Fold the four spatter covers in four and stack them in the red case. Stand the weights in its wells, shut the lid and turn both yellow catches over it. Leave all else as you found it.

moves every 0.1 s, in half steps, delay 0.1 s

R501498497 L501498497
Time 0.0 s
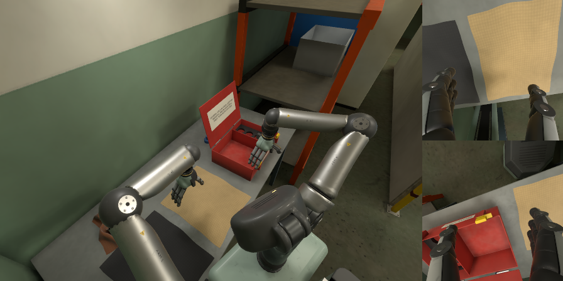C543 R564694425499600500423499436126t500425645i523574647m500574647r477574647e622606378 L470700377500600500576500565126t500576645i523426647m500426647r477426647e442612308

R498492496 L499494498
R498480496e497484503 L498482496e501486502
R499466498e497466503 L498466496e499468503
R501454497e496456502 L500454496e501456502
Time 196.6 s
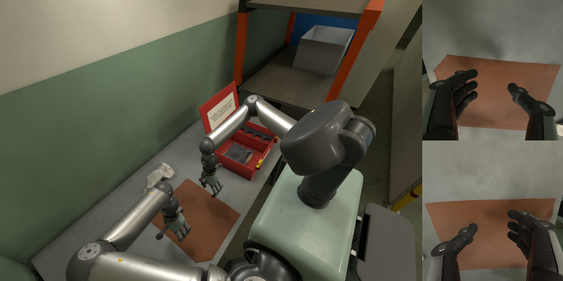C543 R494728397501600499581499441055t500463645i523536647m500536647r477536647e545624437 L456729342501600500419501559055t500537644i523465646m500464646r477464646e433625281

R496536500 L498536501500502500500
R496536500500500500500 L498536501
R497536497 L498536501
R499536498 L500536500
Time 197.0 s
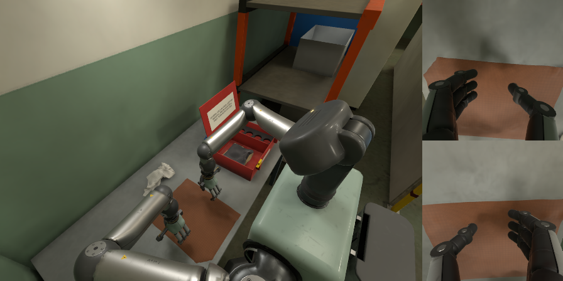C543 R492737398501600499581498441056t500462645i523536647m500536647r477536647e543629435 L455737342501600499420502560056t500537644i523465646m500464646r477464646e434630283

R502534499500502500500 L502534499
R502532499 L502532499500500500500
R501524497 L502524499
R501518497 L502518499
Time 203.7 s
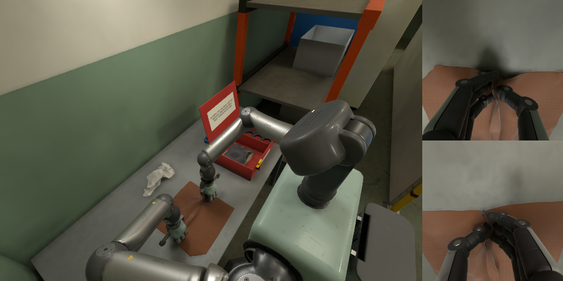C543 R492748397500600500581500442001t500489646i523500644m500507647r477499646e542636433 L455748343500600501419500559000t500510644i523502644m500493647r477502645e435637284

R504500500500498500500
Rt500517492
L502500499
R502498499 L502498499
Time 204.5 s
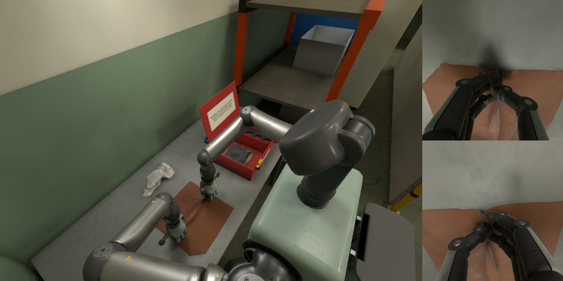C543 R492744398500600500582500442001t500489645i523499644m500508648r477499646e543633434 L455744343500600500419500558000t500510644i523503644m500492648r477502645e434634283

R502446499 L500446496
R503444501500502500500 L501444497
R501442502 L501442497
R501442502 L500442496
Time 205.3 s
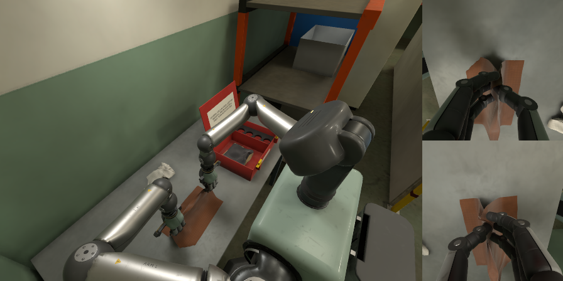C543 R492719398500600500581500442001t500489645i523498644m500508648r477499646e546618437 L455719343499600500419499558000t500510644i523503644m500492648r477502645e433618280

R501442502e498438494 L498444496e504448498
R503444501502500499500e502438495 L500444496e506442499
R503442501e503444492 L499440498e506444498
R503442501e507456495 L500442496e509446496
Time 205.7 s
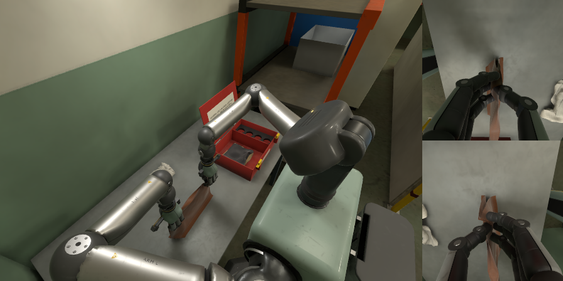C543 R491707398500600500581500442001t500489645i523498644m500508648r477499646e547605436 L455707343499600501419499558000t500510644i523503644m500492648r477502645e434606279

R503444501e508456492 L498446496e510446498
R503450501e506452489 L499450498e510454498
R503462501e506464493 L501460497
R503472501e505478496 L500470496
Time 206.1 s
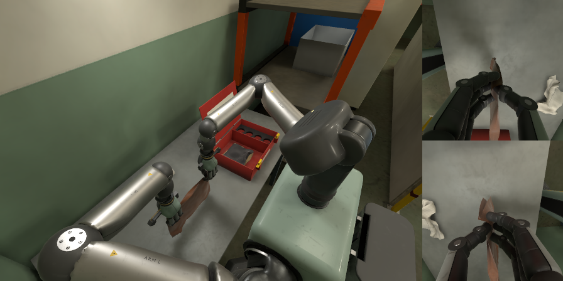C543 R491696398500600500582500442001t500489645i523498644m500508648r477499646e549596435 L455696343499600501419499558000t500510644i523503644m500492648r477502645e436596278

R501484502 L498484496
hold
hold
hold
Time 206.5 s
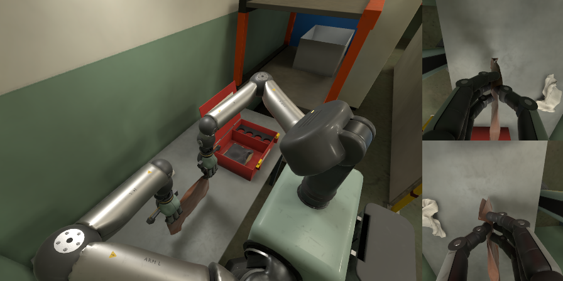C543 R491694398500600500582500442001t500489645i523498644m500508648r477499646e549594434 L454694343500600501419499558000t500510644i523503644m500492648r477502645e436595277

hold
hold
hold
hold
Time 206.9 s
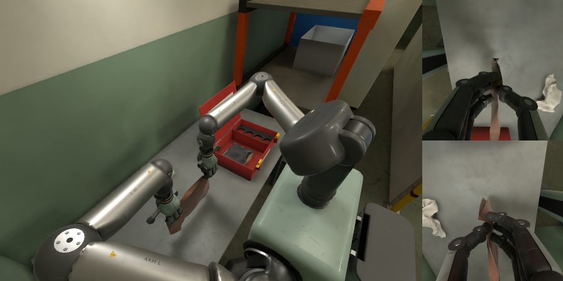C543 R491694398500600500582500442001t500489645i523498644m500508648r477499646e549594434 L455694343499600501419499558000t500510644i523503644m500492648r477502645e436595277

hold
hold
hold
hold
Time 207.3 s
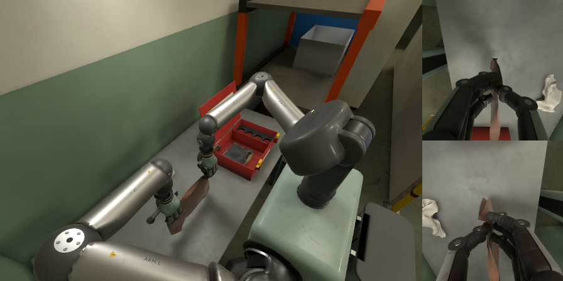C543 R491694398500600500582500442001t500489645i523498644m500508648r477499646e549594434 L455694343500600500419499558000t500510644i523503644m500492648r477502645e436595277

hold
hold
hold
hold
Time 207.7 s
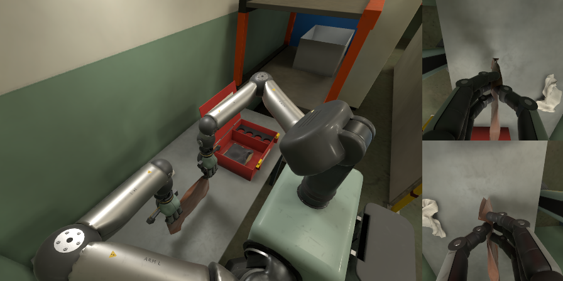C543 R491694398500600500582500442001t500489645i523498644m500508648r477499646e549594434 L455694343500600500419499558000t500510644i523503644m500492648r477502645e436595277

hold
hold
hold
hold
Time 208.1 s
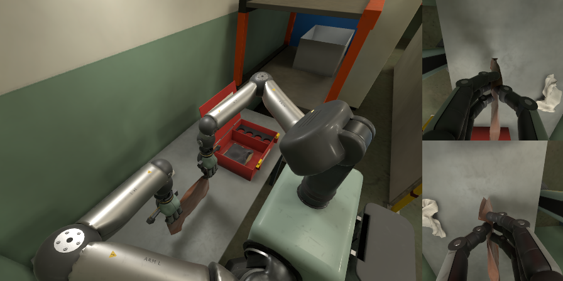C543 R491694398500600500582500442001t500489645i523498644m500508648r477499646e549594434 L455694343499600500419499558000t500510644i523503644m500492648r477502645e436595277

hold
hold
R476426519 L475426517
R458370529e507424471 L459370531e529422503
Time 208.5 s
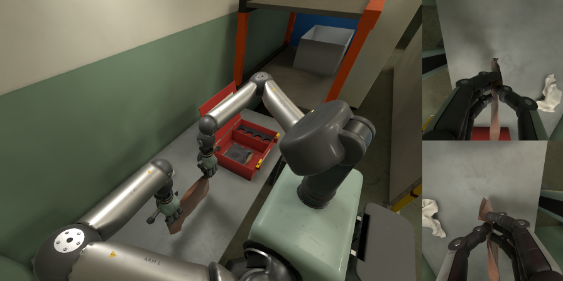C543 R489689400500600500582500442001t500489645i523498644m500508648r477499646e550592433 L452689345499600500419499558000t500510644i523503644m500492648r477501645e437592277

R507462495e505458485 L507462495e518456501
R566588455e497530512 L563590454e491530504
R524538485e495516504 L523536482
R450416536e499454477 L451414534
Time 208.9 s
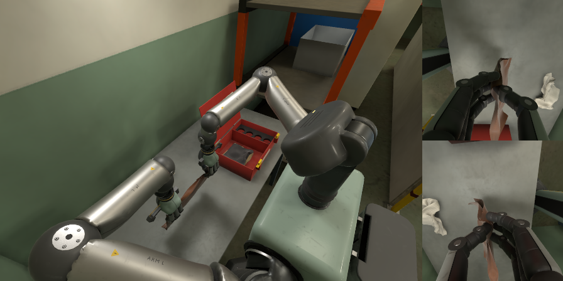C543 R492688397500600500582500442001t500489645i523498644m500508648r477499646e551588432 L456688343499600500419499558000t500510644i523503643m500492648r477502645e438588276

R481464512e499472487 L481466512e511474506
R557592460e491542515 L554594459e484540509
R549604466e486554517 L548604464
R495536504 L497536503
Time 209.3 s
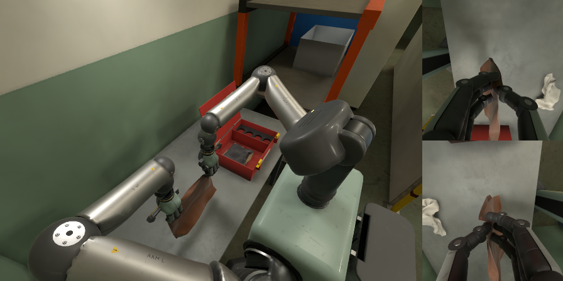C543 R494694396500600500581500442001t500490645i523498643m500508648r477499646e549590433 L458694341499600500419499558000t500510644i523503643m500492648r477502645e438590278

R478500516 L478500516
hold
R502500499 L499500498
L503500497500500500500
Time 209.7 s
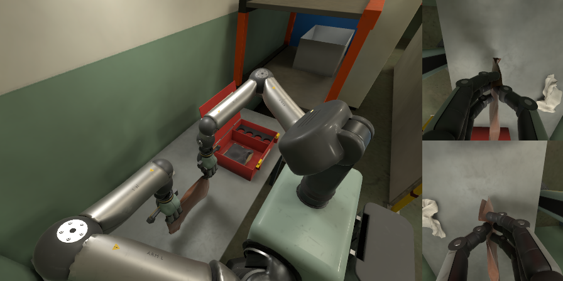C543 R491694398500600500581500442001t500490645i523498643m500508648r477499646e549590432 L455694343499600500419499558000t500510644i523503643m500492648r477502645e438590279

hold
hold
hold
hold
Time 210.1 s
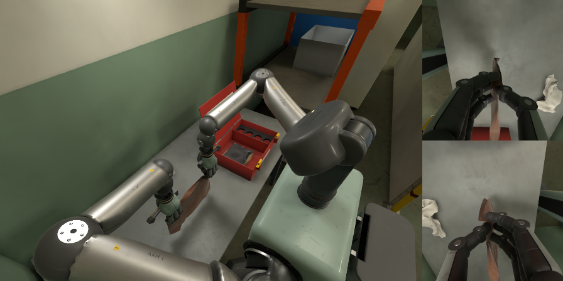C543 R491694398500600500581500442001t500490645i523498643m500508648r477499646e549590432 L455694343500600500419500558000t500510644i523503643m500492648r477502645e438590279

hold
hold
hold
hold
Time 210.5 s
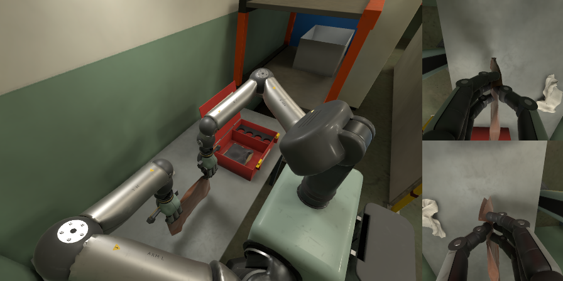C543 R491694398500600500581500442001t500490645i523498643m500508648r477499646e549590432 L455694343500600500419500558000t500510644i523503643m500492648r477502645e438590279

hold
hold
hold
hold
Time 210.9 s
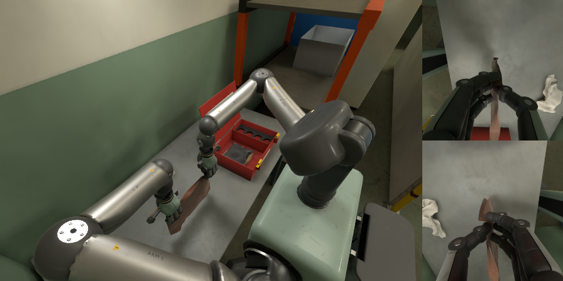C543 R491694398500600500581500442001t500490645i523498643m500508648r477499646e549590432 L455694343500600500419500558000t500510644i523503643m500492648r477502645e438590279

hold
hold
hold
hold
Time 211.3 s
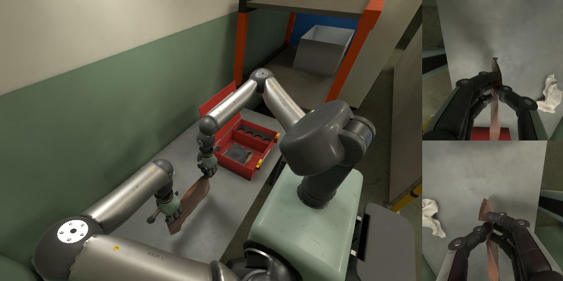C543 R491694398500600500581500442001t500490645i523498643m500508648r477499646e549590432 L455694343500600500419500558000t500510644i523503643m500492648r477502645e438590279

hold
hold
hold
hold
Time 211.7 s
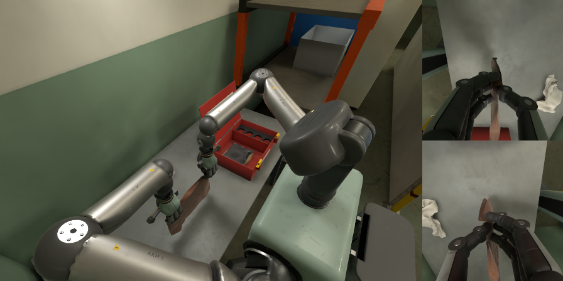C543 R491694398500600500581500442001t500490645i523498643m500508648r477499646e549590432 L455694343500600500419500558000t500510644i523503643m500492648r477502645e438590279

R492500501500498500500 L497500499500496500500
R483500505501496502500 L493500499501494502500
R473502507501492502500 L488500498501492502500
R465502509501490502500 L487500499501490502500
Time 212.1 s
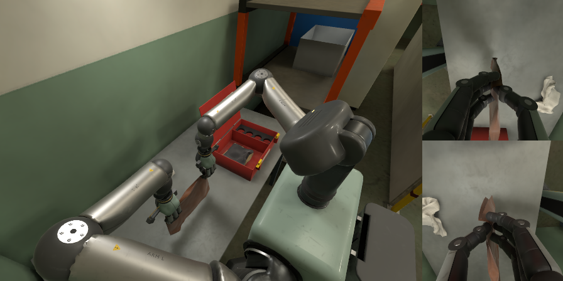C543 R487694399499600500583501445001t500490645i523498643m500508648r477499646e546590431 L453694343499600500417499555000t500510644i523503643m500492648r477502645e438590278

R459500511501488502500 L483500501502488504500
R455500512502486504500 L483500501502486504500
R455500511502486504500 L483500501501486502500
R455500511502488504500 L483500501502486504500
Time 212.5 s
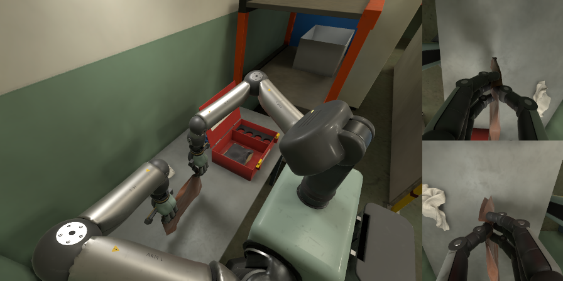C543 R477695402497600501588503453001t500490645i523498643m500508648r477499646e541591428 L449695344497600501412497547000t500510644i523503643m500492648r477502645e437591278

R455500511502488504500 L483500501502486504500
R455500512502486504500e472500479 L483500501502486504500
R455500512502486504500 L483500501502488504500
R455498512502488504500 L483500501503488503500
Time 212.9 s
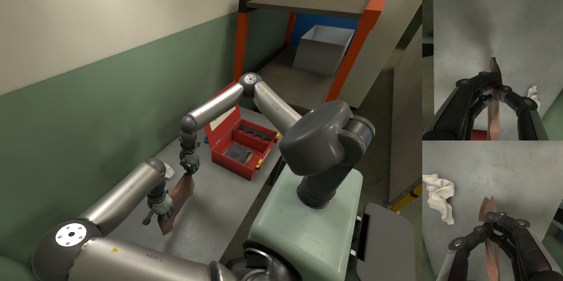C543 R467695405495600502593505463001t500490645i523498643m500508648r477499646e535591424 L444695344494600501407494537000t500509644i523503643m500492648r477502645e437592278

R455500512502488504500 L483500501503486503500
R455500512502486506500 L483498501501486502500
R455500512502486504500 L483498501501486502500
R456500514502488504500 L484500503502486504500
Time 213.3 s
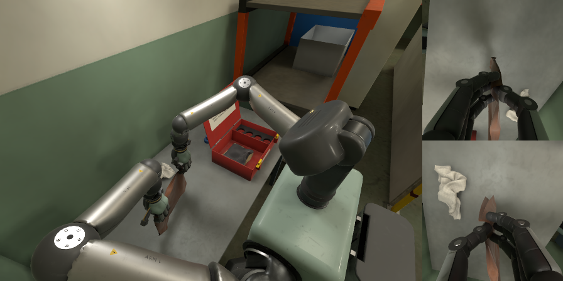C543 R457695408493600502595508471001t500490645i523498643m500508648r477499646e531592421 L441695345493600502404493529000t500509644i523503643m500492648r477502645e437593277

R458502514502488504500 L483502501502488504500
R462504512502488504500 L483504501502488504500
R469514509501492508500 L485514500501490506500
R479526507502496510500 L491526499501494508500
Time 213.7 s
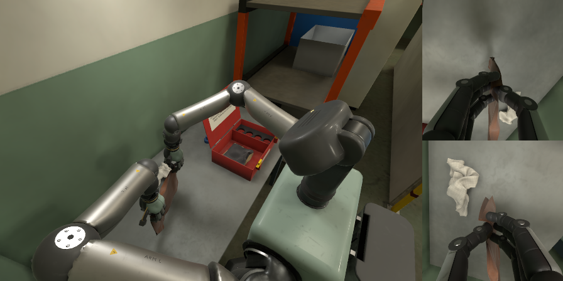C543 R447697410489599502597511481001t500490645i523498643m500509648r477499646e525596416 L436697345489599502402489519000t500509644i523503643m500492648r477502645e436594278

R492536506502498510500 L498536501502498510500e498514516
R503540503503500512500 L506540498503500512500
R520540500503500512500 L519538494503500512500
R531536496503500512500 L531538491502500510500
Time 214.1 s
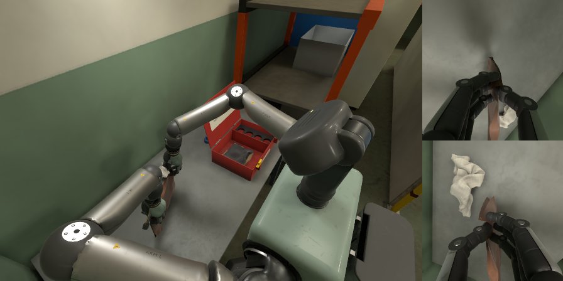C543 R446706411482598503597518483001t500490645i523498643m500509648r477499646e526600420 L436705346482598504403481517000t500509644i523503643m500492648r477502645e436598281

R539532494502502510500 L537534491502500510500
R541532494500502511500 L539534490502500510500
R541532494500500511500 L539534490501500508500
R541532494502500510500 L539534490499500509500
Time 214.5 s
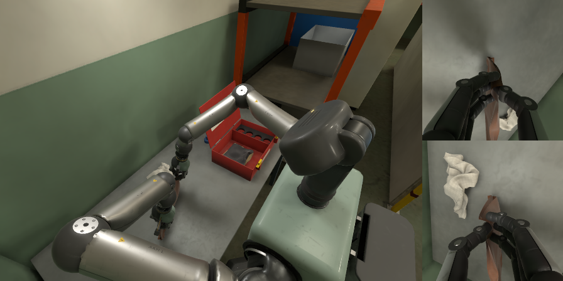C543 R454713410475597505595526483001t500490645i523498643m500509648r477499646e533604427 L444713344475597505405475517000t500509644i523503643m500492648r477502645e436602286

R541532494501502508500e530532529 L539534490502500510500
R541532494501502508500e532536530 L539534490502500510500
R541532494502500510500e531532526 L539534490501500508500
R541532494502500510500 L541534489501500508500
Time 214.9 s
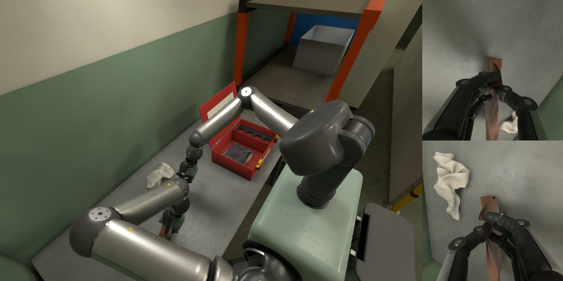C543 R462720408468595506593532483001t500490645i523498643m500509648r477499646e540609433 L451720343468595506407468517000t500509644i523503643m500492648r477502645e438607294

R541534494499502509500e532536523 L541534489501500508500
R538532492500502511500e537544526 L541534489501500508500
R538532492502500510500e537540521 L539534490502500510500
R538532492502500510500e532536519 L539534490502500510500
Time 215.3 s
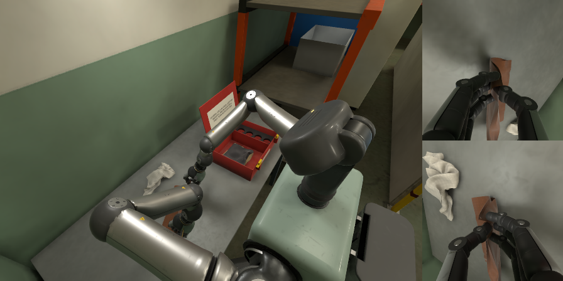C543 R470728407462592507591539483001t500490645i523498643m500509648r477499646e547617437 L459728341462592507409461516000t500509644i523503643m500492648r477502645e441614304

R540534492502502510500e538544518 L539536490501500508500
R538532492502502510500e545552518 L537534489501500508500
R538534492501500508500 L537536489502500510500e536538554
R538534492499500509500 L539536490501500508500e547528560
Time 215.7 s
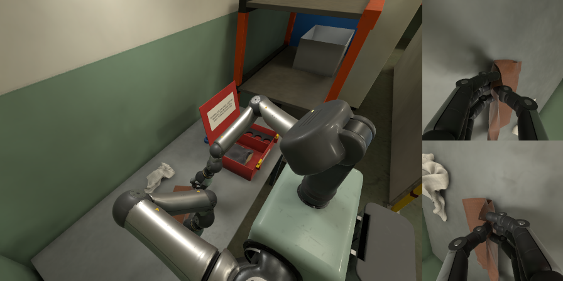C543 R478736405457590508588544484001t500490645i523498643m500509648r477499646e555626441 L467736340456589508412455516000t500509644i523503643m500492648r477502645e448623316

R536532493500502511500e544540512 L538536488499500509500e555524563
R538532492502502510500e550550509 L537534489501500508500e552534552
R538528492e544540507 L538530488501500506500e541538539
R534522492 L534524488
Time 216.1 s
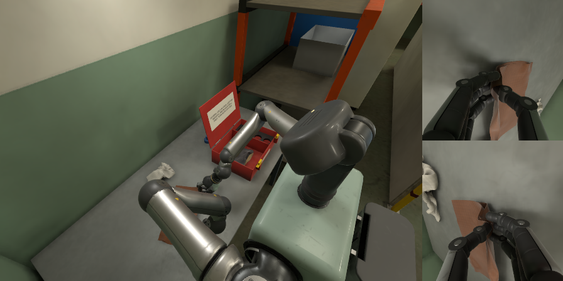C543 R485743404452587509586549484001t500490645i523498643m500509648r477499646e564635443 L475743339451587509415450516000t500509644i523503643m500492648r477502645e459629327

R527518493 L528520490
R520512496e523516503 L520516491
R512504497 L512506493
R506500498 L507502495
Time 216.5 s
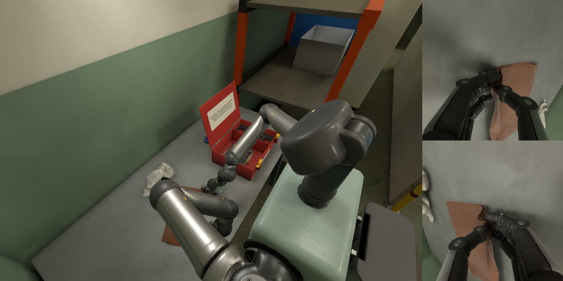C543 R490747403452587509586549484001t500490645i523498643m500509648r477499646e568638443 L479746338451587509415450516000t500509644i523503643m500492648r477502645e463634330

hold
hold
hold
R502494499t500508495i500506501m500494497r500502499 L500498496t500494496i500493501m500505497r500496500
R504492498t500494499i500517503m500507499r500515501 L502496495501500497500t500507500i500483503m500492499r500484502
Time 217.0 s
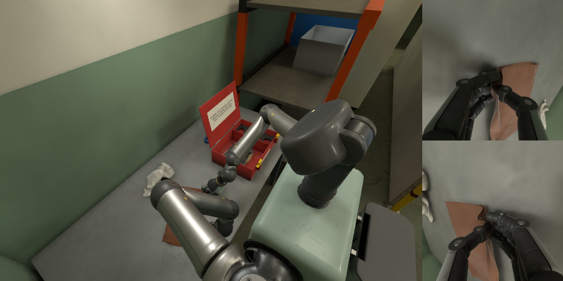C543 R490747403451587509586549484001t500490645i523498643m500509648r477499646e568638443 L479746338451587509415450516000t500509644i523502643m500492648r477502645e463634330

Rt500484500i500520503m500514499r500525501 L501494493t500516501i500474503m500486499r500476502
R501492497t500482500i500524502m500517499r500523501 L502494495t500519501m500483499r500478501
R502492495499500498500m500513500 L503494497499500498500t500514501i500485501m500487500r500484500
R503492497t500493500i500510500 L503494497r500492500
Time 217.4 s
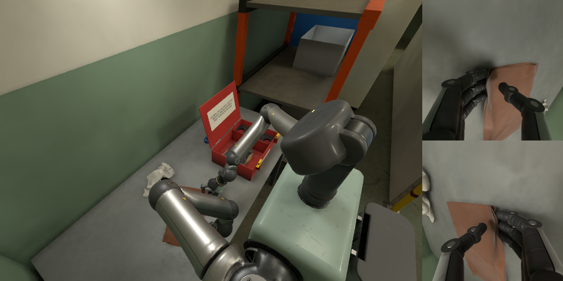C543 R490746403452587509586549484029t500476645i523522646m500523647r477523647e569637443 L480745337452587509414451516029t500524645i523478646m500477646r477479646e462633329

R501492497499500498500m500502500 L503496497501500497500
R501494497i500501500 L503496497501500497500t500501500
R500494496 L500496496
L500496496
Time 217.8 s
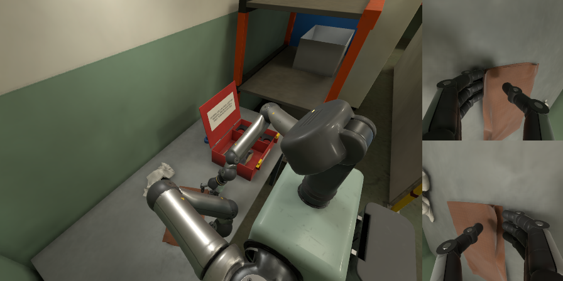C543 R490745403453588509586548484034t500473645i523525646m500525647r477525647e569637443 L480745337454588509413453516035t500527645i523475647m500475646r477476646e461632328

R501496497 L501496497499500498500
R502496499499500498500
hold
R501498497
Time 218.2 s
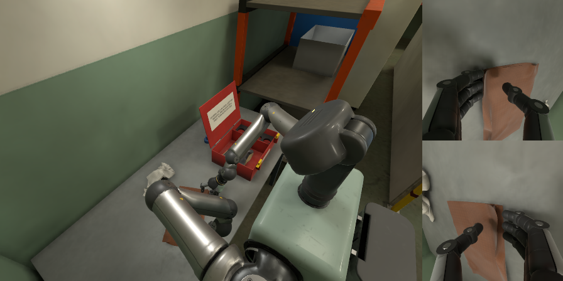C543 R491744403453588508587547483034t500473645i523525646m500525647r477525647e569636444 L480744337454589508413453516035t500527645i523475647m500475646r477475646e460631328

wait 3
R500498496
L500498496
hold
hold
